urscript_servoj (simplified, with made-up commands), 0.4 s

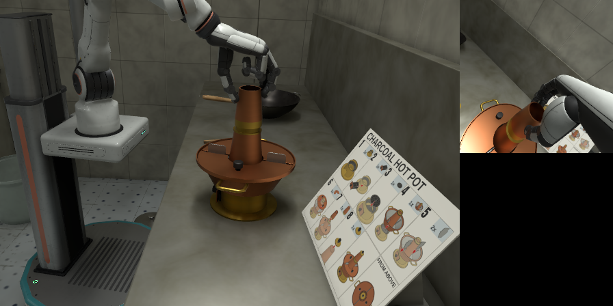R joints 41 15 84 27 76 -101, 632 -260 337, 18 9 -98, 90 39 20, 55, tips 21 28 177, 34 104 178, 9 103 178, -14 61 79, -31 59 72. Torso joints 475. Base. Camera 722 -1215 593, -13 90 -41, 99 16 4
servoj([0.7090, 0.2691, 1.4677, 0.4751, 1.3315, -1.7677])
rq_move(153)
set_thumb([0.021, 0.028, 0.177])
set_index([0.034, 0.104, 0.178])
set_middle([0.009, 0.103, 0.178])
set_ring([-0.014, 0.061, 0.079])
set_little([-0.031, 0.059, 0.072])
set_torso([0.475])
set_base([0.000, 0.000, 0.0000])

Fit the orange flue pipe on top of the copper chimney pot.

servoj([0.7091, 0.2727, 1.4928, 0.4928, 1.3091, -1.7830])
rq_move(181)
set_thumb([0.023, 0.050, 0.172])
set_index([0.033, 0.092, 0.176])
set_middle([0.009, 0.093, 0.175])
set_ring([-0.014, 0.062, 0.079])
set_little([-0.030, 0.059, 0.073])
